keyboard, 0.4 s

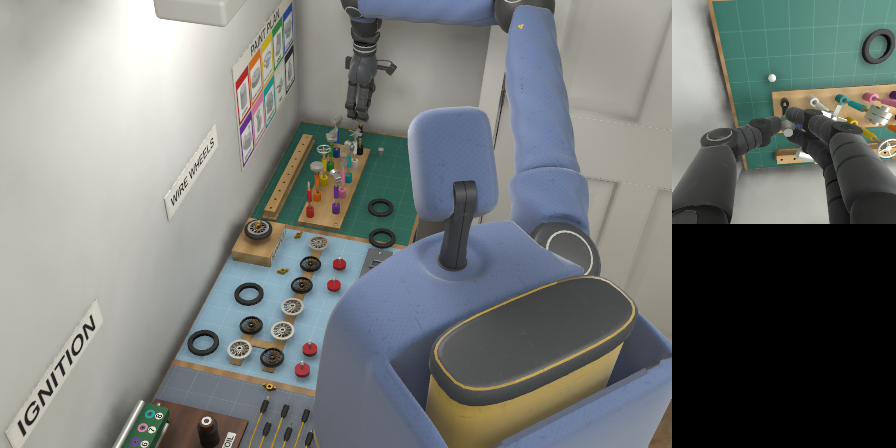R 79 1115 1722, -1 100 -3, -37 -3 -93, 4, tips 0 -14 174, 15 11 176, -15 14 177. Base. Camera 1249, 1 66 75, 100 -1 0

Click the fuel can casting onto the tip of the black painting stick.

> r2 s1 x4 thumb 0 -5 4 index 0 5 3 middle 0 5 3
